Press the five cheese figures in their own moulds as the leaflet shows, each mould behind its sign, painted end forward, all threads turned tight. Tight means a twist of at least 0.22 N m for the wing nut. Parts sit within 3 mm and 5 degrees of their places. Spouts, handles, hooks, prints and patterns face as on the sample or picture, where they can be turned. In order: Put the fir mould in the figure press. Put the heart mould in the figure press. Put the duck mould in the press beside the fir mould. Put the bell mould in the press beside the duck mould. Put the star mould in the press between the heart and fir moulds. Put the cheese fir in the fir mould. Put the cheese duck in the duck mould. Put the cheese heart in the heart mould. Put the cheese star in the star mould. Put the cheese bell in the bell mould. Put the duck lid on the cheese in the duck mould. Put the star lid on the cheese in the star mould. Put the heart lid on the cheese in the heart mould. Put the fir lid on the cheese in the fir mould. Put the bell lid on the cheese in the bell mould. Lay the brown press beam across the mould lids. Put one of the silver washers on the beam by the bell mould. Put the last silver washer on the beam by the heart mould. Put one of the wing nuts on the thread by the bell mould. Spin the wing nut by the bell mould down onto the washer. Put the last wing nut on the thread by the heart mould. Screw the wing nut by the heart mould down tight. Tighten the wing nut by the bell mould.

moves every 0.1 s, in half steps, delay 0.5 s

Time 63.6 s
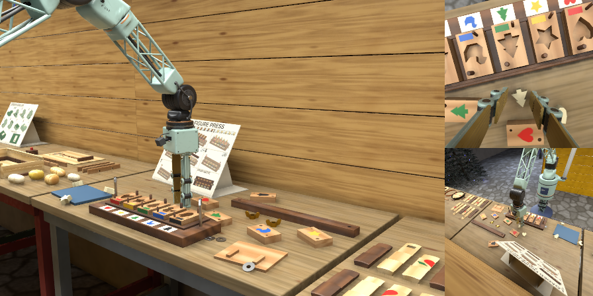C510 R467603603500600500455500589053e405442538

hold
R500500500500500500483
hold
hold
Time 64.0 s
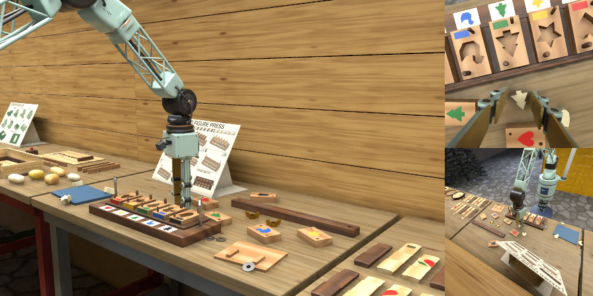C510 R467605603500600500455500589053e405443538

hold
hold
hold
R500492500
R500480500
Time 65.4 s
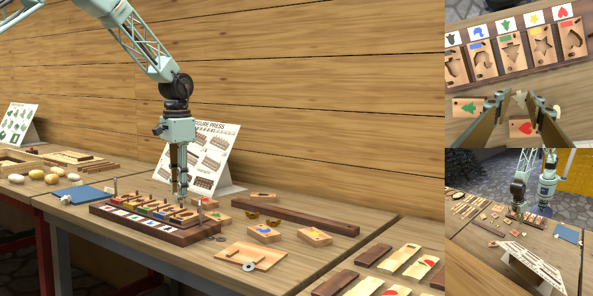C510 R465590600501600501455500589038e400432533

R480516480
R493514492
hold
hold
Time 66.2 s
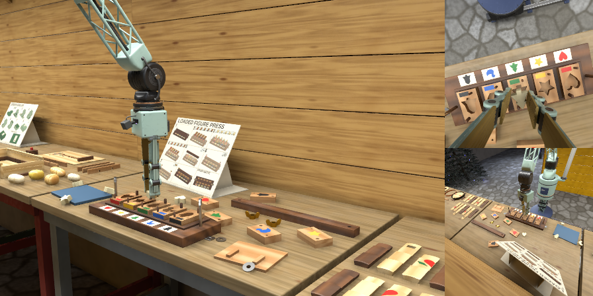C510 R446586581501600500456500590038e389415522

R497526501
R498524499
R500522500
R500518500
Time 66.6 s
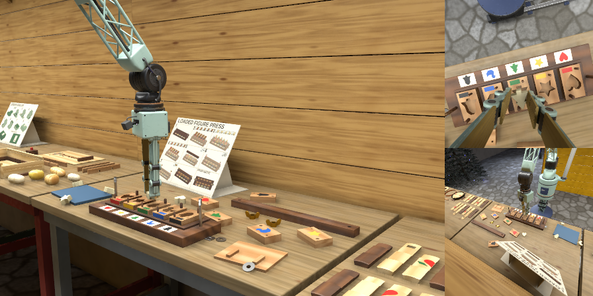C510 R446586581500600500456500590038e390416523

R500516500
R500514500
R500508500
hold
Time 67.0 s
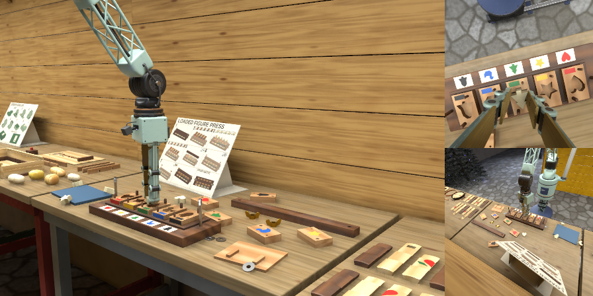C510 R446591581500600499456500590038e391418525

R500500500
hold
R500500500500500500517
hold
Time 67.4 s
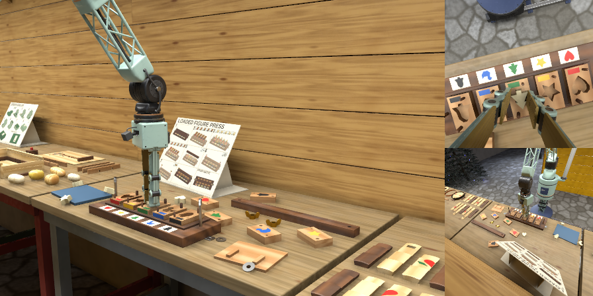C510 R446594581500600499456500590038e393420526

hold
hold
hold
hold
R500498500
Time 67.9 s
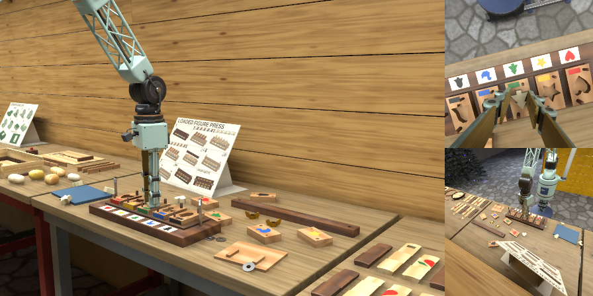C510 R446595581500600500456500590038e393420526

R500486500
R499470502
R491444509
R479428521498502499500
R457428547497502497500
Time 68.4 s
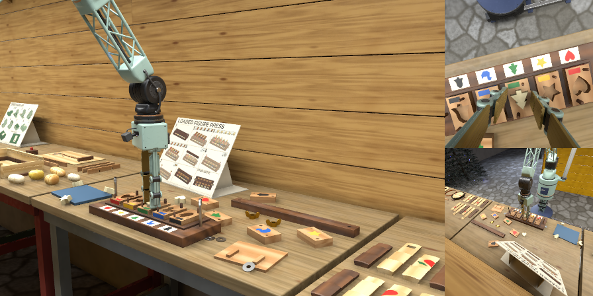C510 R446595581500600500456500590055e393420526

R440444572495504496500
R426466587494506495500
R420484591494506495500
R416496594494506495500
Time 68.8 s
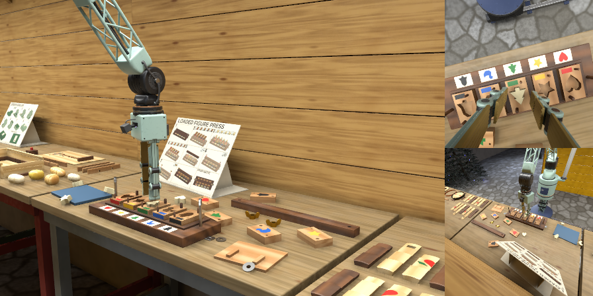C510 R445586583500600500456500590055e390417524

R418500595495506496500
R418500595495504496500
R419502593495504496500
R419502593495506496500
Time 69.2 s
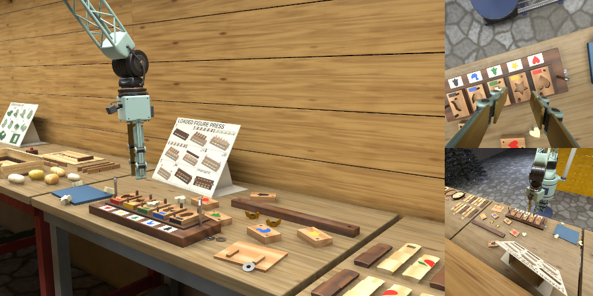C510 R431575598504600496459505591055e377412528

R419502593497506497500
R419502593498506495500
R420502591498506495500
R419502593498504495500
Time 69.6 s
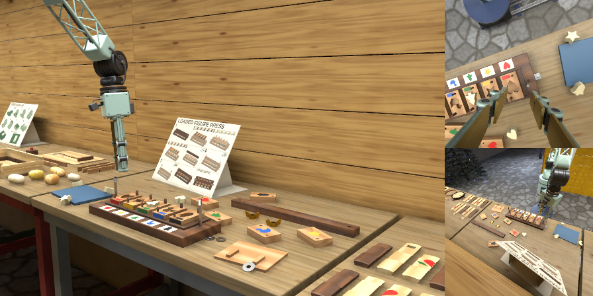C510 R413574618508599491463512592055e365417542

R419502593498504495500
R419502593498506495500
R419502593496506494500
R422504592496504494500
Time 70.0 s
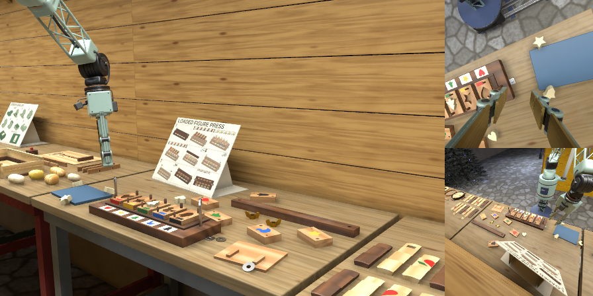C510 R395574639512598486469517594055e354425556

R422506592498504495500
R423514588498504495500
R429528585498504495500
R439552573498504495500
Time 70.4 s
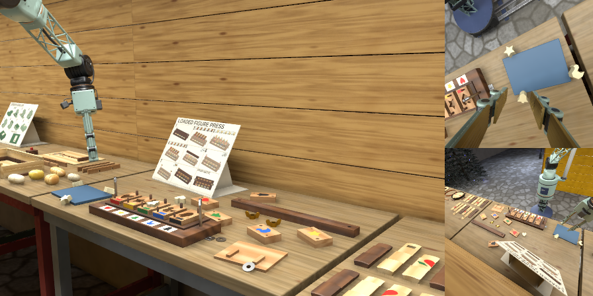C510 R378574659516597482474522594055e342438569

R449570560500504496500
R466580542502502496500
R482576525
R495558511503500499500
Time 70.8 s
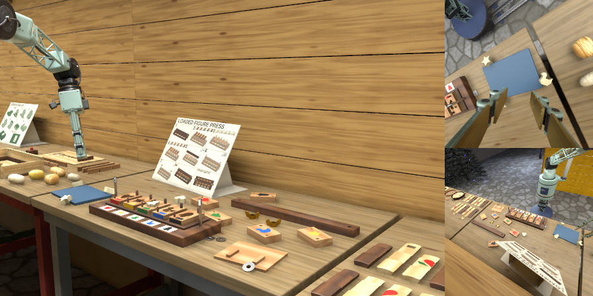C510 R360576678519596477478527594055e331458584

R502540505
R502520501
hold
hold
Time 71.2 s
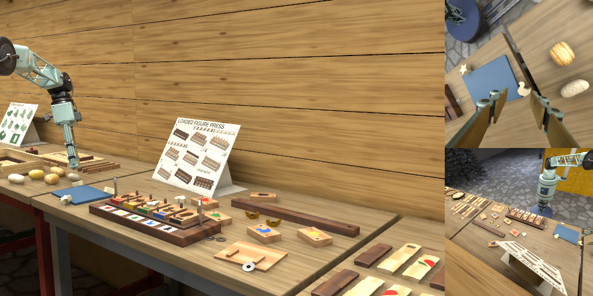C510 R350590690522594475482529594055e323484595

hold
hold
R506514496500498500500
R510528491501498498500
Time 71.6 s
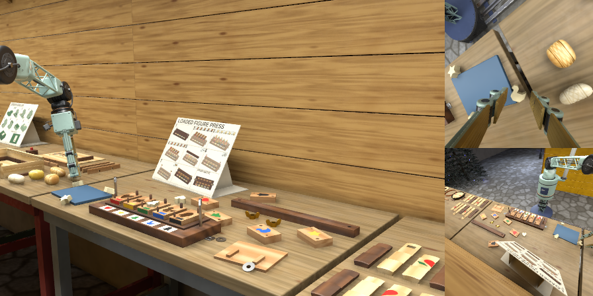C510 R350598691522594475482529594055e322491597

R509534491
R505526494
R503516497
hold
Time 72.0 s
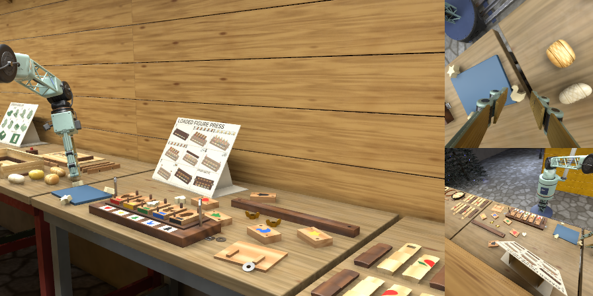C510 R350598691522595476482528594055e322490597

hold
hold
hold
R501500498500500500483
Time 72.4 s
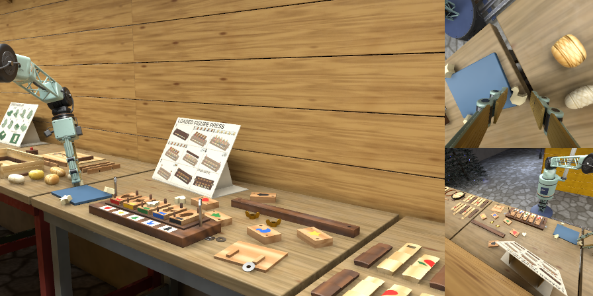C510 R352604689523594476481528594055e323490596

hold
R500500500
hold
hold
hold
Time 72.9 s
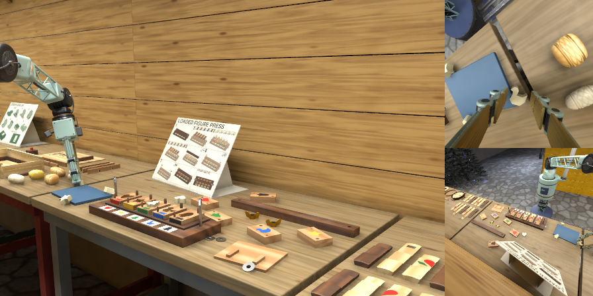C510 R352604689523594476481528594055e323489596

R500494500
R497480501
R500456500
R504430495501502498500
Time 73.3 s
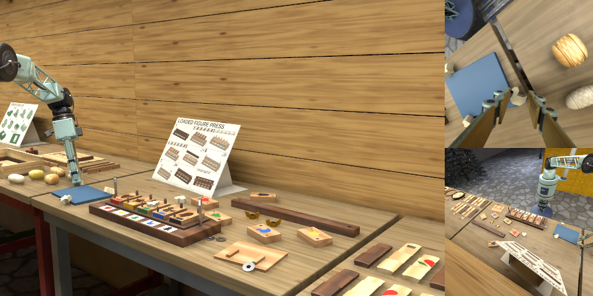C510 R352604689523594476481528594040e323489596

R516410483503510499500
R530398467505520498500
R549408450510528498500
R561428431512536497500
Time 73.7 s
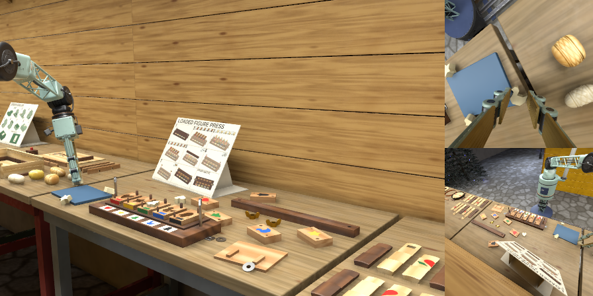C510 R351601689523594476481528594040e323488596

R574456422512544497500
R579478417512548497500
R580492415511548496500
R580496413511548496500
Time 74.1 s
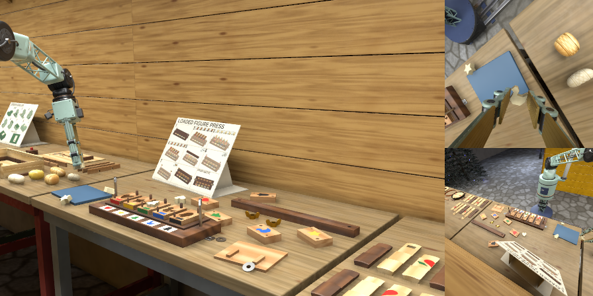C510 R356582684522595478492524597040e325473591

R580498415511548496500
R580498413511550496500
R580498413510550498500
R580500413510548498500
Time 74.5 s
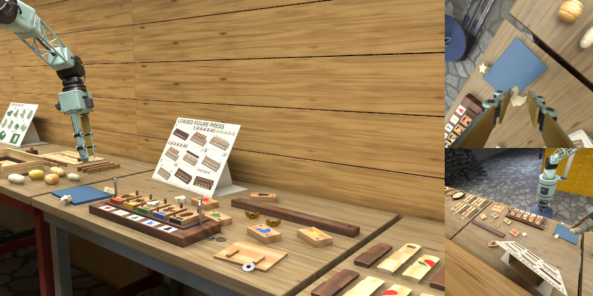C510 R372574667519597482524513596040e335448577

R580498415510548498500
R580498415510548498500
R580500413509550500500
R580500413509550500500
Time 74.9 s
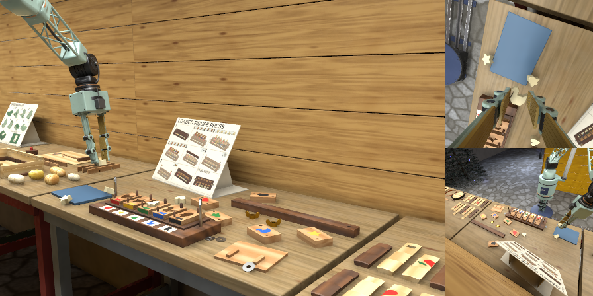C510 R390574648515598485558503581040e346433564

R580498413507548499500
R580498415506548501500
R580500413506550501500
R580500413506550501500
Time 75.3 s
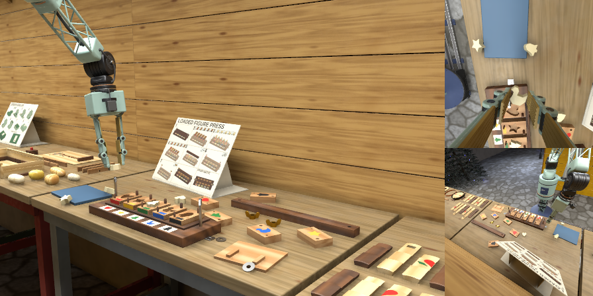C510 R407574629511599489584496555040e357423552

R580498415506548501500
R580500415504548502500
R579502412504550502500
R580506415504548502500
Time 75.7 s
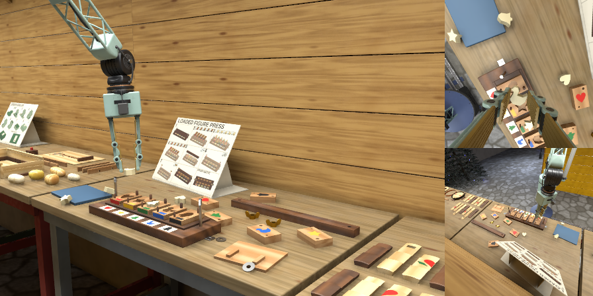C510 R425574610507600493598494519040e369416539

R574514422504546502500
R566526431504540502500
R549536443502532501500
R534542463500520500500
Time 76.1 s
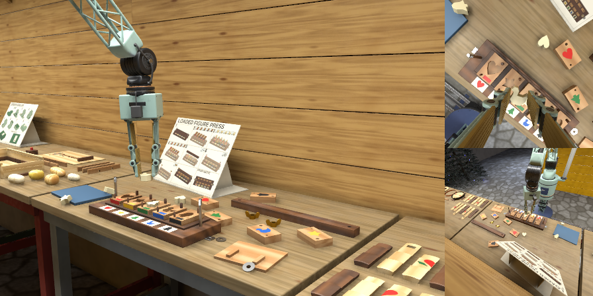C510 R442574591503600497598496481040e380413527

R519542482498510499500
R508530493499504497500
R501516498499502497500
hold
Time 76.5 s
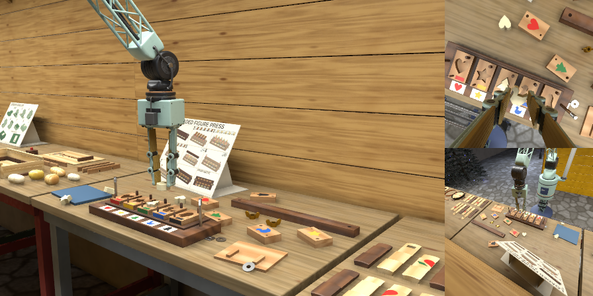C510 R458578575500600500587500450040e392413517

hold
hold
hold
R500500500
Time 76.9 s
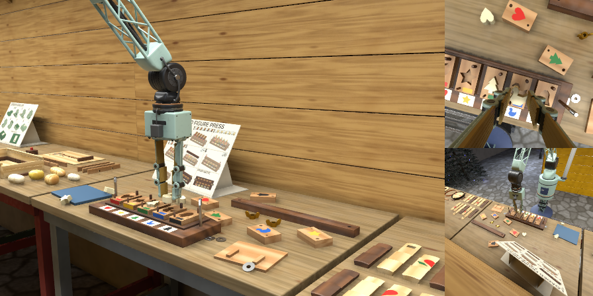C510 R461586571499600501583501444040e398418516

R500504500
R500514500
R502522501
R502526501
R500522500
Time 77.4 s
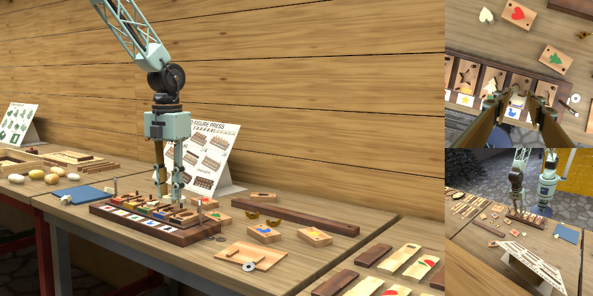C510 R461586571500600500582500443040e398418516

R500518500
R500514500
R500516500
R500512500
